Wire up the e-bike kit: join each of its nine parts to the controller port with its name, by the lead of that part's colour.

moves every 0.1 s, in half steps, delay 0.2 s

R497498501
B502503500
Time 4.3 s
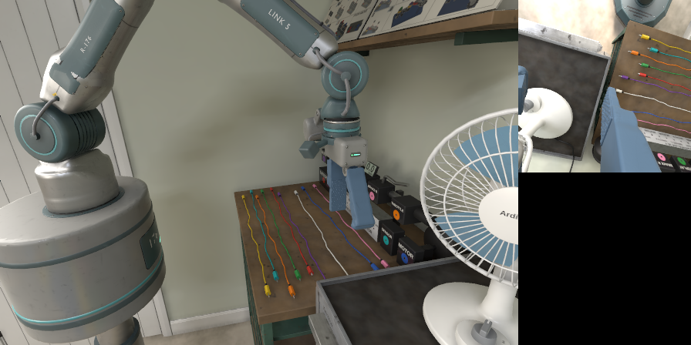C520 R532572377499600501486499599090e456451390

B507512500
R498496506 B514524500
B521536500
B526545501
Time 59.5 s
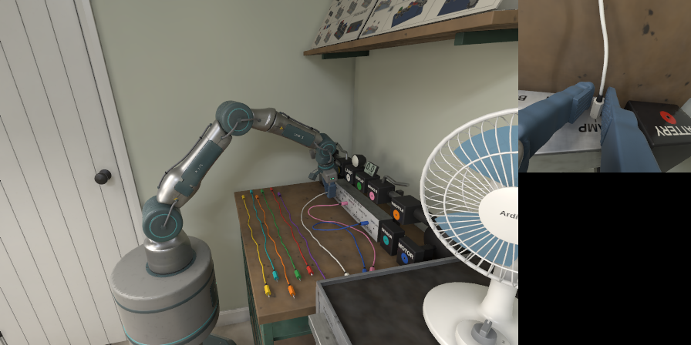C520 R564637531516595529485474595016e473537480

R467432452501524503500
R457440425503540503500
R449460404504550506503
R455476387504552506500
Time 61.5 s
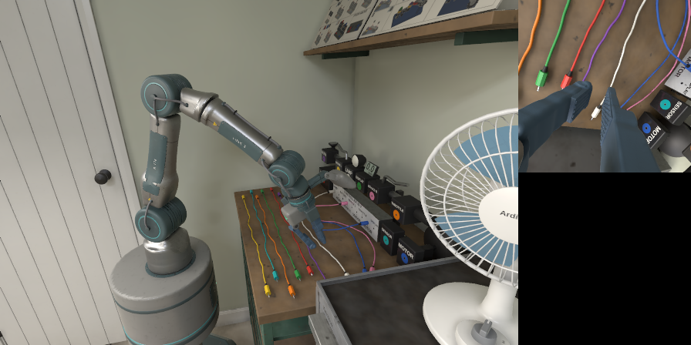C520 R532624421536593509588463530019e434513445

R505550439498518499500
R514546471498510499500
R513534492
R506516502
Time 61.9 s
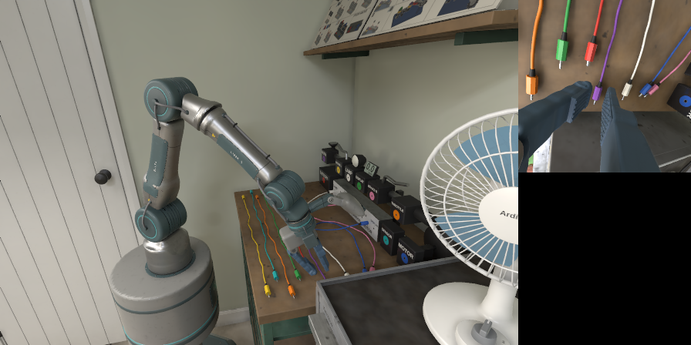C520 R531632404537593504592463513019e438515438

hold
hold
hold
hold
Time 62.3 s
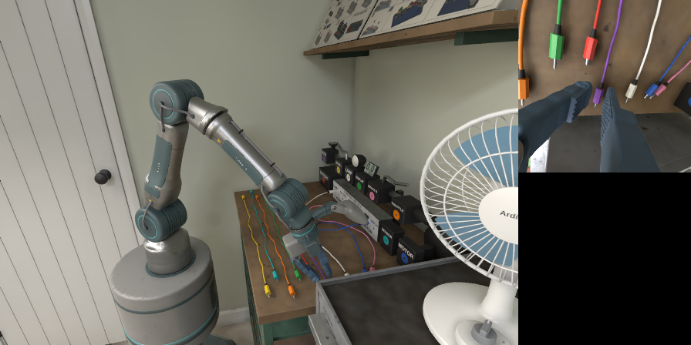C520 R533636403537593503592463513019e442517436

R499498502
R499498504
R500498506
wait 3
R502512501500498500500
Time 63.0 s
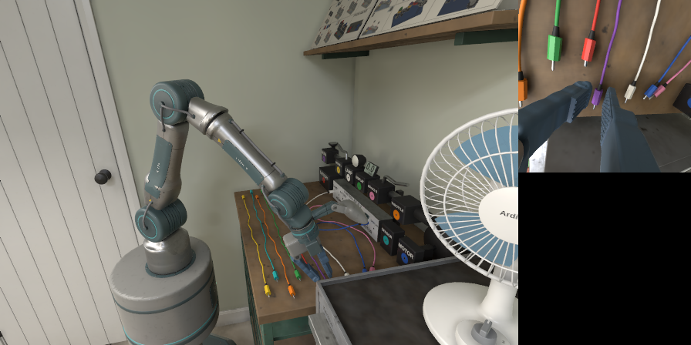C520 R533636404537593503592463513019e442517436

R508524502
R510530501500498500500
R508524502500498500496
R506520502500498500500
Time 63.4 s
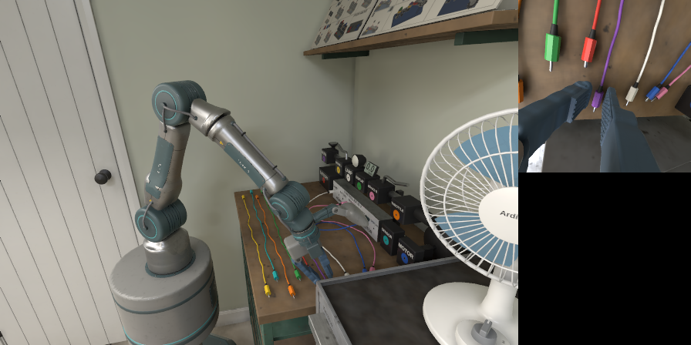C520 R534639404537593503592463513019e445518435

R503514503
hold
R501506503498500499494
hold
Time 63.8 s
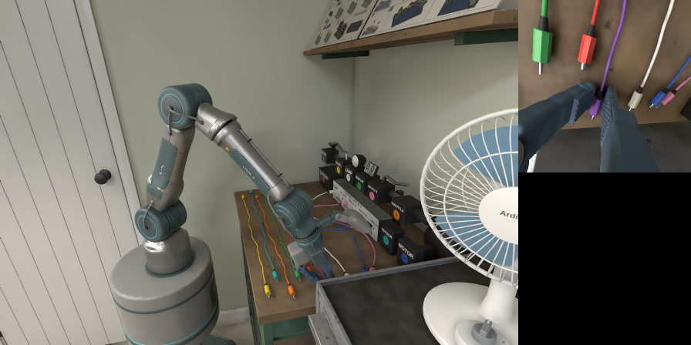C520 R535643404536593504592464514015e448520434

R499504502501500498500
R499504502
hold
hold
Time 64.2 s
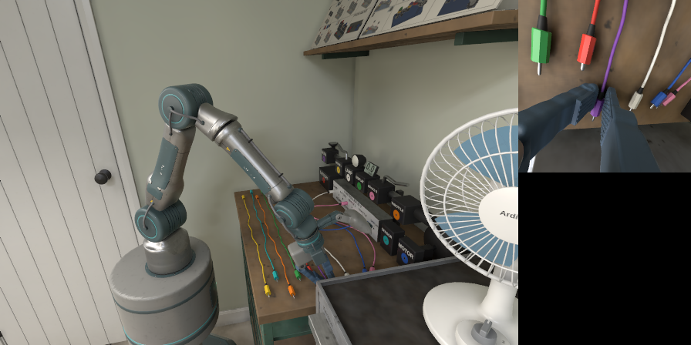C520 R536643404536593504592464515011e448520434

R499486502
R499464504500498500500
R501430517498490499500
R502404534498480499500
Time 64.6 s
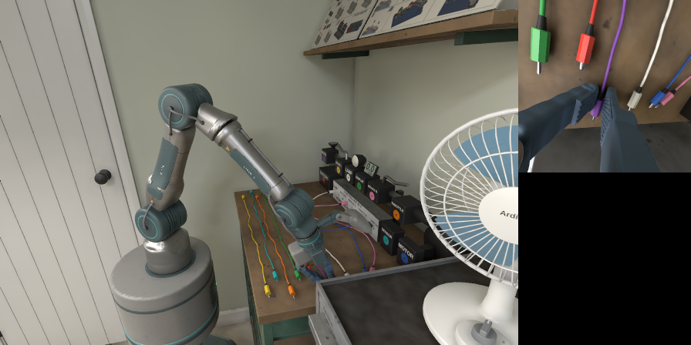C520 R536642404536593504592463515011e448520434

R505388554496470501500
R507388570495462503500
R510406592495454503500
R510430613497450501500
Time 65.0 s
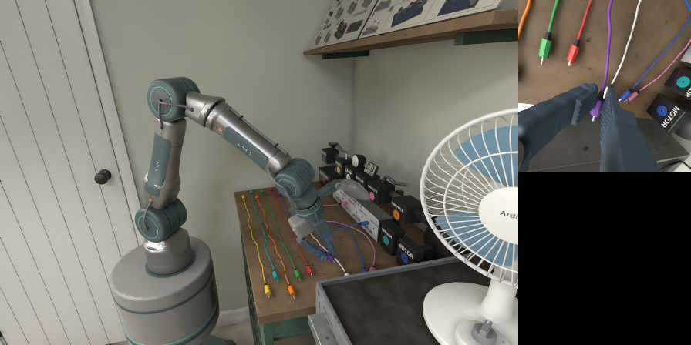C520 R537622412535593508588464531011e440516440

R511458628497448501500
R509478635496448501500
R509494640496450501500
R509500640496450499500
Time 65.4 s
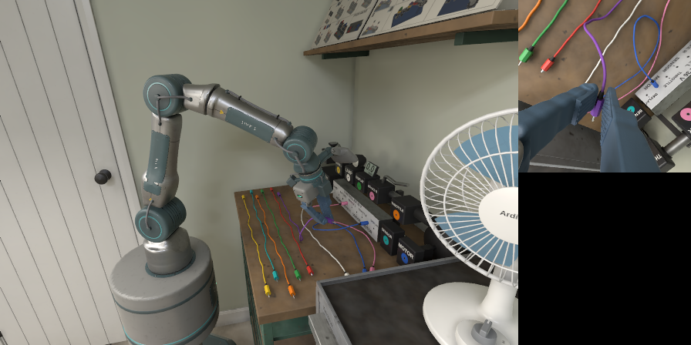C520 R539610432530594515575467557011e435513446

R507502639496450499500
R507502639499450497500
R507504639499450497500
R508504637499450497500
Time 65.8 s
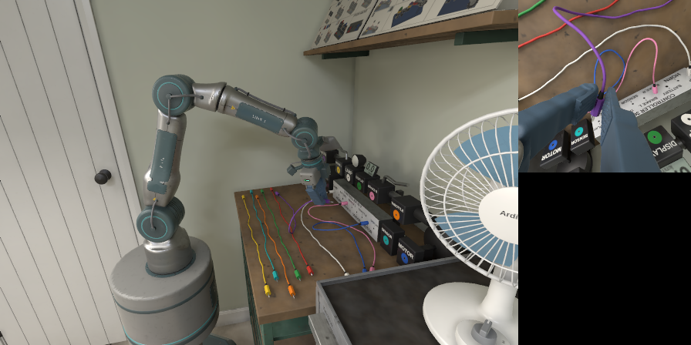C520 R542609464523595521545470584011e437514452

R507504639497452497500
R510506638499452497500
R512514637499452496500
R519528628499454496500
